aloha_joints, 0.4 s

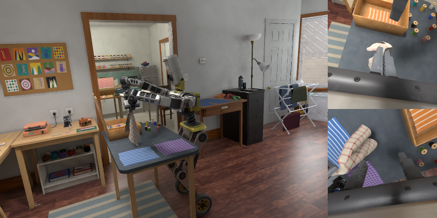R joints 117 -2 -101 43 -60 103 -121, 515 2 1114, -5 3 -100, -22 -98 -2, 66. L joints 100 42 -84 74 132 -76 -55, 531 120 1096, 3 -73 -69, -100 -4 0, 2. Torso joints 370. Base. Camera 817 1611 1416, -35 -91 -21, -93 37 -7
[1.749, 0.734, -1.467, 1.296, 2.296, -1.331, -0.951, 0.02, 2.044, -0.038, -1.764, 0.751, -1.039, 1.791, -2.119, 0.60, 0.370, 0.000, 0.000, 0.000]

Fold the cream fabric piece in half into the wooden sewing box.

[1.843, 0.744, -1.482, 1.343, 2.251, -1.423, -0.853, 0.00, 2.042, 0.085, -1.746, 0.841, -0.959, 1.816, -1.892, 0.60, 0.370, 0.000, 0.000, 0.000]
